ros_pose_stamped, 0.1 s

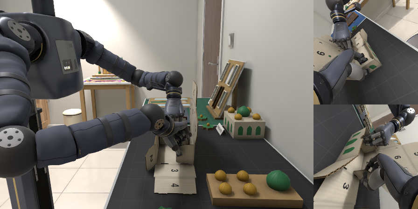R 533 -101 44, 48 14 -87, 3 98 18, 0, tips 19 36 107, 20 50 107, 7 45 62, -10 43 56, -22 42 51. L 479 48 51, 0 2 -100, -1 100 2, 7, tips 16 -39 122, 24 -62 124, 5 -61 124, -10 -43 56, -22 -42 51. Base. Camera 532 -797 378, -12 96 -24, 99 11 -2
right_pose: {position: {x: 0.5327, y: -0.1006, z: 0.0436}, orientation: {x: 0.037, y: 0.966, z: 0.082, w: 0.244}}
right_gripper: {position: 0.0000}
right_thumb: {thumb_x: 0.0195, thumb_y: 0.0360, thumb_z: 0.1069}
right_index: {index_x: 0.0196, index_y: 0.0500, index_z: 0.1072}
right_middle: {middle_x: 0.0065, middle_y: 0.0454, middle_z: 0.0623}
right_ring: {ring_x: -0.0100, ring_y: 0.0433, ring_z: 0.0558}
right_little: {little_x: -0.0218, little_y: 0.0418, little_z: 0.0508}
left_pose: {position: {x: 0.4794, y: 0.0477, z: 0.0506}, orientation: {x: 0.003, y: -1.000, z: -0.010, w: 0.001}}
left_gripper: {position: 0.0071}
left_thumb: {thumb_x: 0.0156, thumb_y: -0.0393, thumb_z: 0.1223}
left_index: {index_x: 0.0243, index_y: -0.0616, index_z: 0.1242}
left_middle: {middle_x: 0.0053, middle_y: -0.0611, middle_z: 0.1237}
left_ring: {ring_x: -0.0098, ring_y: -0.0431, ring_z: 0.0556}
left_little: {little_x: -0.0219, little_y: -0.0416, little_z: 0.0506}
base: {forward: 0.0000, left: 0.0000, turn_left: 0.000}

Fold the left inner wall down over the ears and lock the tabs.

right_pose: {position: {x: 0.5326, y: -0.0997, z: 0.0434}, orientation: {x: 0.037, y: 0.965, z: 0.083, w: 0.244}}
right_gripper: {position: 0.0005}
right_thumb: {thumb_x: 0.0175, thumb_y: 0.0530, thumb_z: 0.0969}
right_index: {index_x: 0.0236, index_y: 0.0331, index_z: 0.0922}
right_middle: {middle_x: 0.0065, middle_y: 0.0450, middle_z: 0.0621}
right_ring: {ring_x: -0.0103, ring_y: 0.0439, ring_z: 0.0553}
right_little: {little_x: -0.0213, little_y: 0.0417, little_z: 0.0509}
left_pose: {position: {x: 0.4801, y: 0.0494, z: 0.0526}, orientation: {x: 0.003, y: -0.998, z: 0.065, w: 0.002}}
left_gripper: {position: 0.0004}
left_thumb: {thumb_x: 0.0188, thumb_y: -0.0679, thumb_z: 0.1075}
left_index: {index_x: 0.0215, index_y: -0.0458, index_z: 0.1179}
left_middle: {middle_x: 0.0050, middle_y: -0.0467, middle_z: 0.1165}
left_ring: {ring_x: -0.0099, ring_y: -0.0432, ring_z: 0.0554}
left_little: {little_x: -0.0216, little_y: -0.0416, little_z: 0.0507}
